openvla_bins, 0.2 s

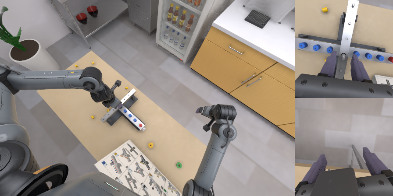R 351 101 735, 9 18 98, 90 41 -16, 94. L -177 29 733, 11 24 96, 74 63 -24, 38. Base. Head 26 69. Camera 1686, 0 -36 -93

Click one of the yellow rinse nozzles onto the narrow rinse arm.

128 128 128 128 128 128 255 122 125 116 128 124 116 91 128 128 128 128 128
